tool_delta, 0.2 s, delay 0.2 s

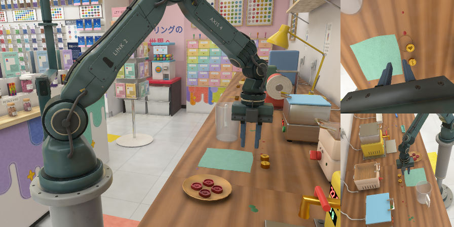R 232 289 730, 0 100 0, 96 0 -29, 28. Camera 1209, 0 26 97, 100 1 0

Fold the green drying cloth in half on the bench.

R501501533500500500500
